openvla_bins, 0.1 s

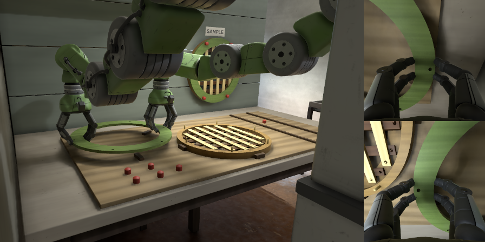R -81 24 1062, -3 97 25, -85 11 -51, 35, tips 19 -25 146, 18 26 146, -18 26 146, -18 -25 146. L -340 57 906, -2 97 25, -85 11 -51, 35, tips 19 25 146, 18 -26 146, -18 -26 146, -18 25 146. Base. Camera 350, 3 -97 -25

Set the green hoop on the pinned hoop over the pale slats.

137 124 128 128 128 128 42 128 128 128 128 128 128 128 128 128 128 128 128 137 125 128 128 128 128 42 128 128 128 128 128 128 128 128 128 128 128 128 128 128 128
